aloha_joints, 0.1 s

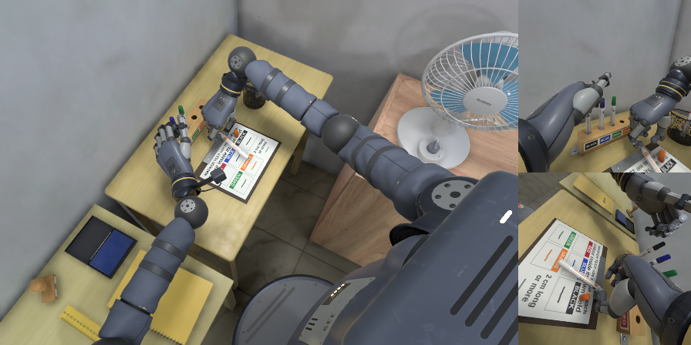R joints 52 22 -27 52 72 -94 -85, 612 -215 40, 0 0 -100, -8 100 0, 14, tips 17 26 106, 17 67 108, 7 43 74, -10 40 66, -21 39 60. L joints 52 19 -80 92 -28 -42 128, 617 -104 135, 47 -70 -54, -84 -15 -53, 0, tips 64 -96 80, 22 -69 99, 5 -72 105, -13 -67 99, -30 -59 85. Torso joints 643. Base. Camera 192 112 869, 28 -34 -90, -72 -70 4
[0.912, 0.328, -1.397, 1.599, -0.495, -0.738, 2.228, 0.00, 0.064, -0.096, 0.080, 0.022, -0.069, 0.099, 0.005, -0.072, 0.105, -0.013, -0.067, 0.099, -0.030, -0.059, 0.085, 0.908, 0.380, -0.476, 0.902, 1.251, -1.642, -1.482, 0.14, 0.017, 0.026, 0.106, 0.017, 0.067, 0.108, 0.007, 0.043, 0.074, -0.010, 0.040, 0.066, -0.021, 0.039, 0.060, 0.643, 0.000, 0.000, 0.000]

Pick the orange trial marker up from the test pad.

[0.912, 0.328, -1.397, 1.599, -0.495, -0.738, 2.228, 0.00, 0.064, -0.096, 0.079, 0.022, -0.069, 0.099, 0.005, -0.072, 0.105, -0.012, -0.067, 0.100, -0.031, -0.058, 0.085, 0.899, 0.372, -0.480, 0.878, 1.246, -1.621, -1.503, 0.15, 0.017, 0.026, 0.106, 0.017, 0.067, 0.108, 0.007, 0.043, 0.074, -0.010, 0.040, 0.066, -0.021, 0.039, 0.060, 0.643, 0.000, 0.000, 0.000]
